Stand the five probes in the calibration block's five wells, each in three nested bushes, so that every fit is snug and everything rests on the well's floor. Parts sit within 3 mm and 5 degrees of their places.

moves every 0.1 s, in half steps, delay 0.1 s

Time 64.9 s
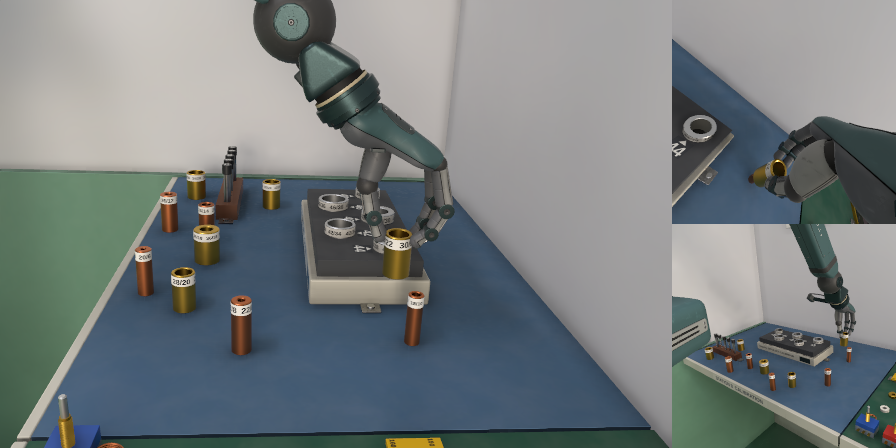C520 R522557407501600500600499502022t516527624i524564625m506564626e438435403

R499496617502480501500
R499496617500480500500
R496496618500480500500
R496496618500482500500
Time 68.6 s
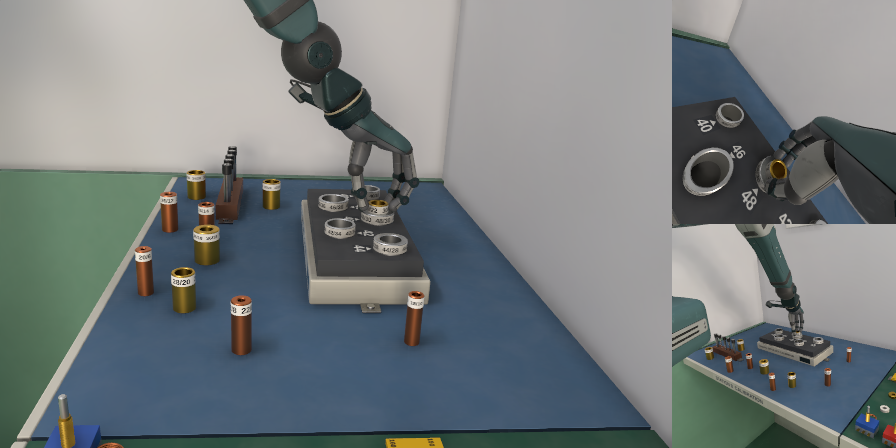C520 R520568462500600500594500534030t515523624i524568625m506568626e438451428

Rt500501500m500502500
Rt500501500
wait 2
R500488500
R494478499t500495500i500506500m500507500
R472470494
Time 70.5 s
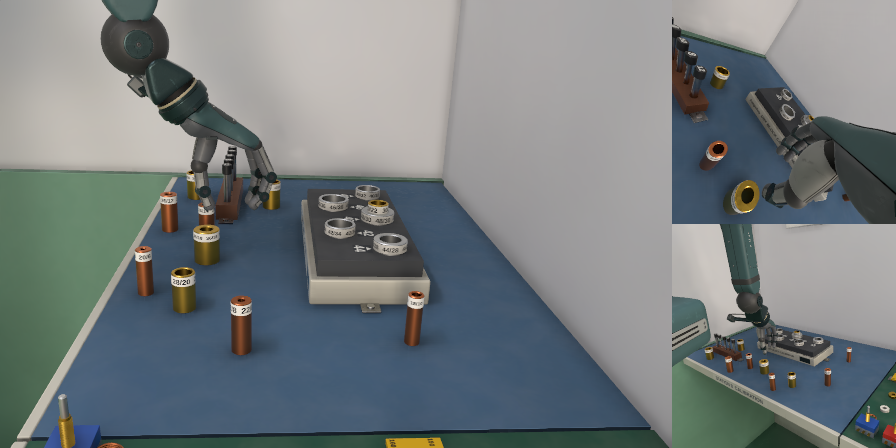C520 R465567450501600500592499539044t515517624i524576625m506577626e428427430

R471504496500498500500
R488502498
hold
R500500500
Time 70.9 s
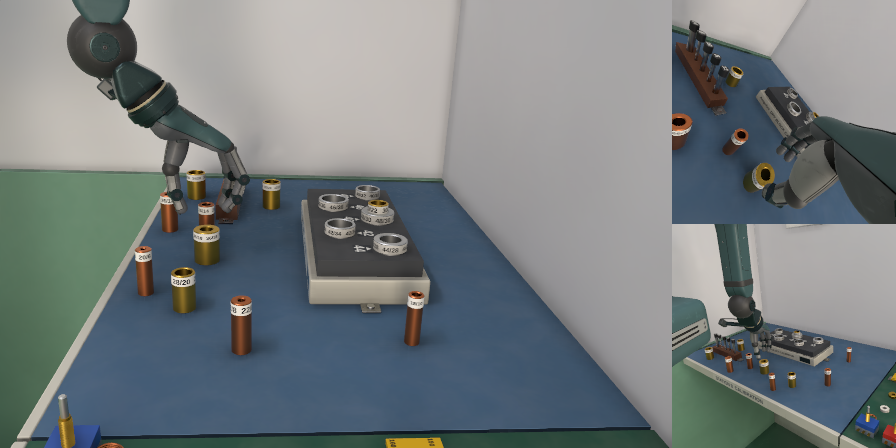C520 R460568449501600500591499540044t515517624i524576625m506577626e428427430

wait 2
R502510501
R502520501
R502534501
R502540501
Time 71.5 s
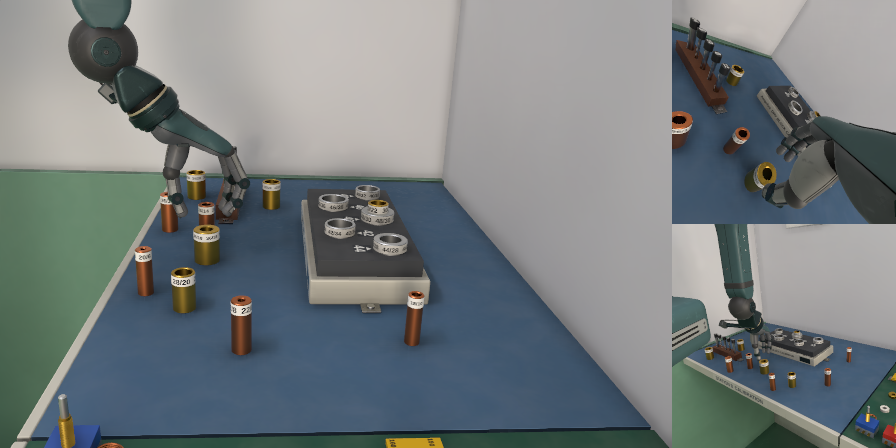C520 R460570449500600500591500540044t515517624i524576625m506577626e429431431

R504534502
R502524501
hold
R498504499
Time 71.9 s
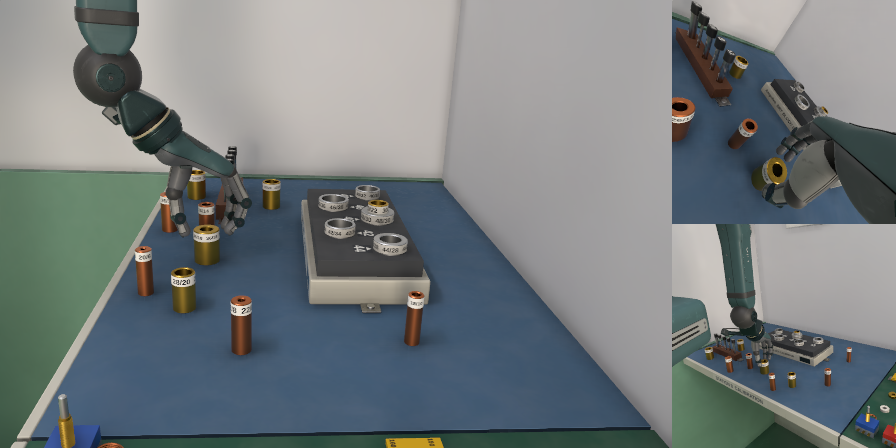C520 R460577449500600500591500540044t515517624i524576625m506577626e432436432

hold
Rt500505500i500495500m500494500
hold
Rt500505500i500495500m500494500
Rt500504500i500495500m500494500
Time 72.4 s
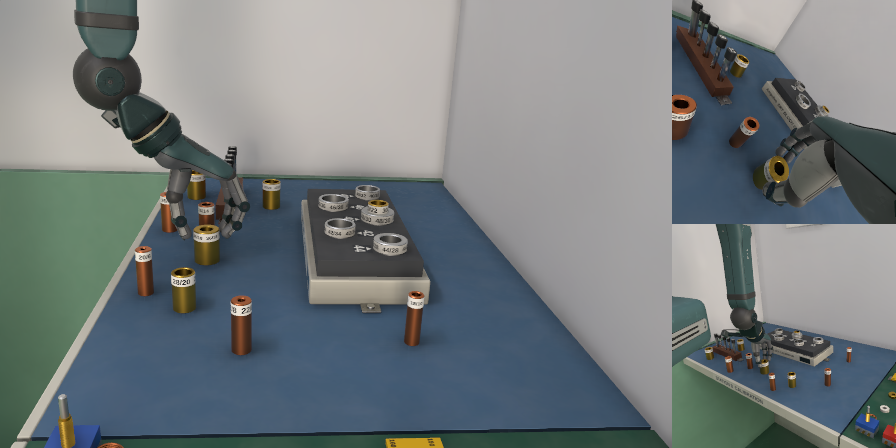C520 R460577449500600500591500540035t515521624i524572626m506572626e432436432

Rt500504500i500495500m500494500
Rt500504500i500494500m500499500
Rt500502500i500498500m500498499
Rt501506499i499497499m500496498
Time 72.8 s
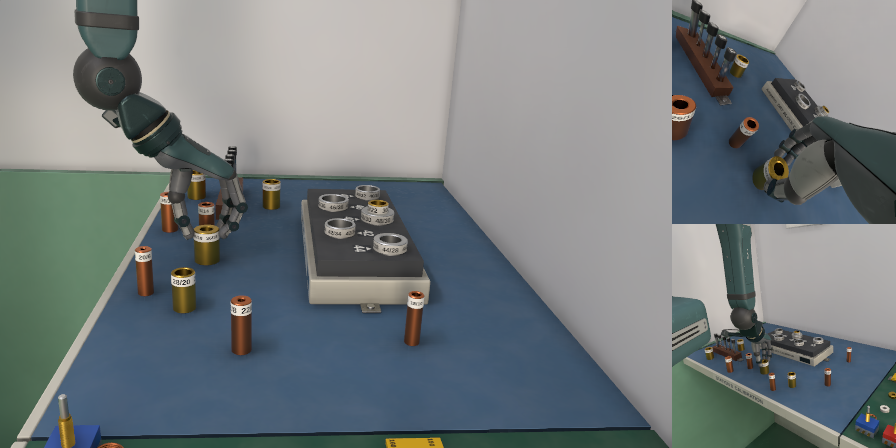C520 R460577449500600500591499540030t515523625i524568626m506569626e432436432

Rt501509498m500495498
Rt501507499
Rt501508499i500495499m500494499
hold
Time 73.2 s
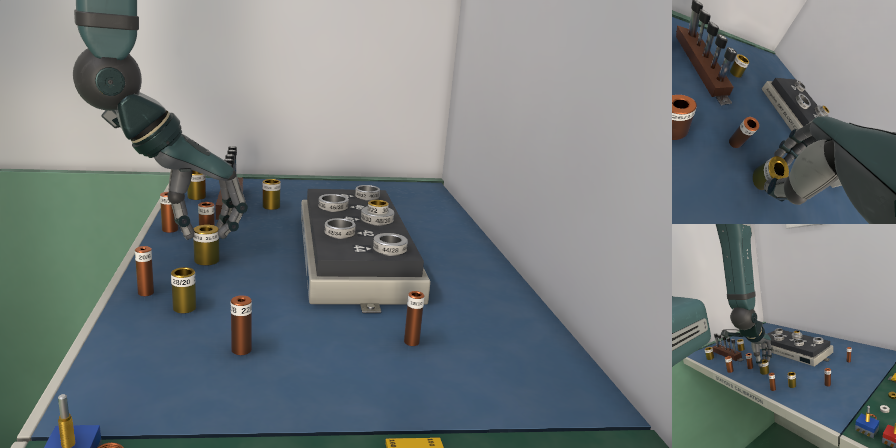C520 R460577449500600500591500540029t515524625i524568626m506568626e432436432

Rt500508498
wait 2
R505490503t500509498
R514478507
R535464519t501510498m500495498
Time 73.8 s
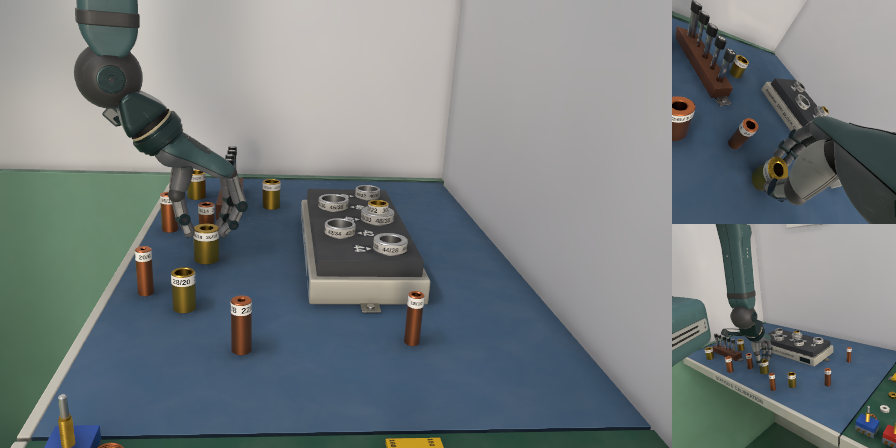C520 R462575450500600500591500540029t515524624i524567626m506567626e431435432

R554452531500498500500t501511498i499495499m500494498
R573446541t501512498
R584446547500498500500
R589448549500498500500
